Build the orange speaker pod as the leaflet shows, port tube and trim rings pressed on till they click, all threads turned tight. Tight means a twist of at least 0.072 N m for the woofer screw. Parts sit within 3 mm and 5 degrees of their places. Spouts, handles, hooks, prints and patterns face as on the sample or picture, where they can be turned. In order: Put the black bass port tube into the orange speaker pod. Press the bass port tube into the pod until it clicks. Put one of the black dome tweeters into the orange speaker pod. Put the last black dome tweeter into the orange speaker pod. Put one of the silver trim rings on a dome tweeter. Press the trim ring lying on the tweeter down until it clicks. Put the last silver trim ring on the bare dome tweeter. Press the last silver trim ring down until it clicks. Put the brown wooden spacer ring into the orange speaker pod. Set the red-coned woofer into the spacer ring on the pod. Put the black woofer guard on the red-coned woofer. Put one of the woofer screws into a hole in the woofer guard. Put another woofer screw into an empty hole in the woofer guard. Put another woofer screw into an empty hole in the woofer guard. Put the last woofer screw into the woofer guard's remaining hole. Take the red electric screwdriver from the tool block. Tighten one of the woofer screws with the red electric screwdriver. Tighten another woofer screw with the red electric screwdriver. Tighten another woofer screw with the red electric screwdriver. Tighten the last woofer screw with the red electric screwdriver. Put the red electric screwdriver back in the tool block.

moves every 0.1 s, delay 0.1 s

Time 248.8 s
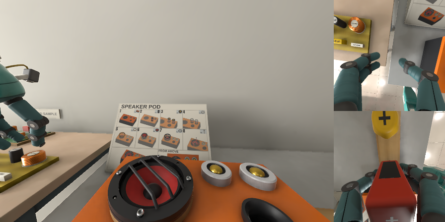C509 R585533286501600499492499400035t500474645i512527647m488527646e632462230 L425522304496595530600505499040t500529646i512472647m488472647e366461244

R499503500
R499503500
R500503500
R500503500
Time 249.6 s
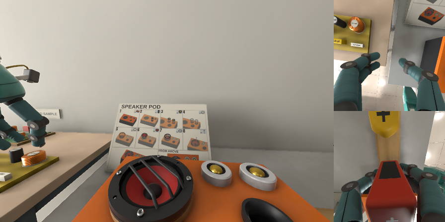C509 R585535286501600499492499400035t500474645i512527647m488527646e632462231 L425522304496595530600505499040t500529646i512472647m488472647e366461244

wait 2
R500500500t500525490i500479493m500479494
R500500500499500500500t500509498i500493499m500493499
Rt500499500i500501500m500501500
Rt500498500i500502500m500502500
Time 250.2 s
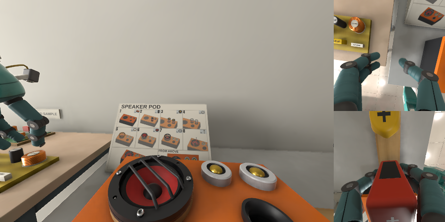C509 R585534286501600498492498400037t500474645i512528647m488528647e632463231 L425522304496595530600505499040t500529646i512472647m488472647e366461244

Rt500497500i500503500m500503500
Rt500496500i500504500m500504500
Rt500487500i500511500m500511500
Rt500484500i500514500m500513500
Rt500487500m500511500
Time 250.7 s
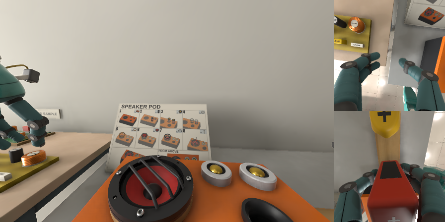C509 R585535286501600498492498400048t500468645i512533647m488533647e632463231 L425522304496595530600505499040t500529646i512472647m488472647e366461244

hold
hold
hold
R500498500
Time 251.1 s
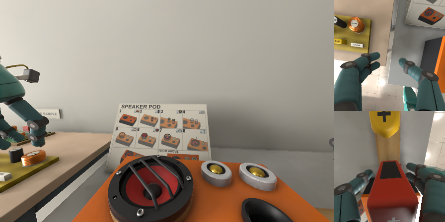C509 R585535286501600498492498400071t500455645i512544647m488543647e632463231 L425522304496595530600505499040t500529646i512472647m488472647e366461244

R500490500
R500479500
R500468500
R500461500
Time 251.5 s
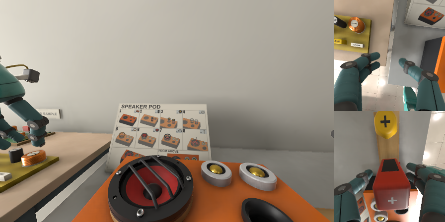C509 R585528286501600498492498400071t500455645i512544647m488544647e632461230 L425522304496595530600505499040t500529646i512472647m488472647e366461244

R500457499
R499457496501500499500
R494464483505500499500
R490472468509500498500
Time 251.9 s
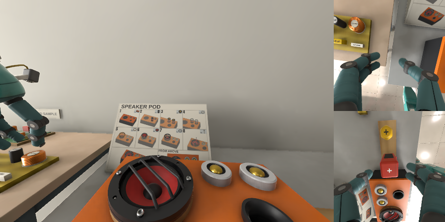C509 R585510285502600500492500400072t500455645i512544647m488544647e632455228 L425522304496595530600505499040t500529646i512472647m488472647e366461244

R488480459511500497500
R487486458511500497500
R491492470508500498500
R495497485504500500500
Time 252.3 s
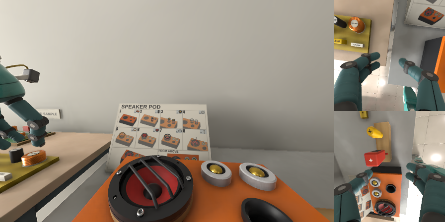C509 R580502269506598517492517402072t500455645i512544647m488544647e634449213 L425522304496595530600505499040t500529646i512472647m488472647e366461244

R497498492502500500500
R498498493502499500500e501505495
R499498495
R500500497500500500500
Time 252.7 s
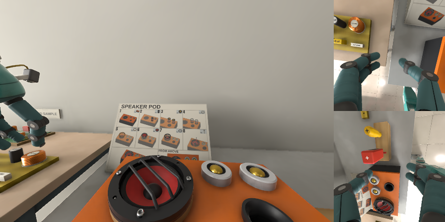C509 R579501265506598520493521402072t500455645i512544647m488544647e634448207 L425522304496595530600505499040t500529646i512472647m488472647e366461244

hold
hold
hold
hold
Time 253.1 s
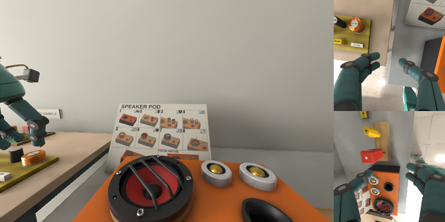C509 R579501265507598521493521403072t500455645i512544647m488544647e634449207 L425522304496595530600505499040t500529646i512472647m488472647e366460244

hold
hold
hold
hold
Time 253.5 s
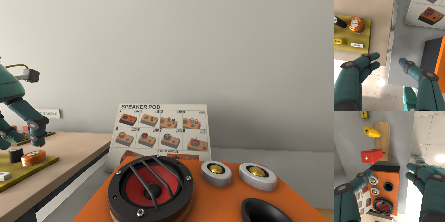C509 R579501265507598521493521403072t500455645i512544647m488544647e634449207 L425522304496595530600505499040t500529646i512472647m488472647e366460244

hold
hold
hold
hold
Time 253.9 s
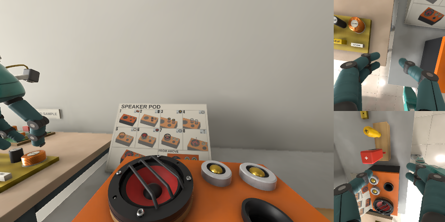C509 R579501265507598521493521403072t500455645i512544647m488544647e634449207 L425522304496595530600505499040t500529646i512472647m488472647e366460244

done
